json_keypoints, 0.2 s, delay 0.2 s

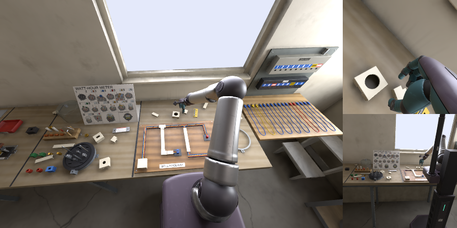R 681 17 913, -4 0 -100, 97 22 -4, 29, tips 15 16 125, 15 77 125, 6 44 74, -10 40 66, -22 39 60. Base. Head -4 51. Camera 20 147 1673, 63 -4 -77, -7 -100 0
{"arm": {"points": [686.1, 16.9, 1032.6, 656.9, 11.4, 913.7, 705.2, 22.4, 911.7], "thumb": [15.1, 16.1, 124.7], "index": [15.1, 77.3, 125.4], "middle": [5.8, 43.8, 73.9], "ring": [-10.0, 40.2, 66.2], "little": [-21.5, 39.1, 59.6]}, "base": [0.0, 0.0, 0.000], "head": [-0.070, 0.884]}

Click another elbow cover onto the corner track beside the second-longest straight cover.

{"arm": {"points": [698.7, -5.3, 1019.3, 674.7, 1.8, 899.3, 722.3, -12.1, 899.2], "thumb": [15.3, 16.8, 124.7], "index": [15.0, 77.1, 125.4], "middle": [5.8, 43.8, 74.0], "ring": [-10.0, 40.3, 66.4], "little": [-20.7, 39.2, 59.0]}, "base": [-0.1, 0.0, 0.000]}
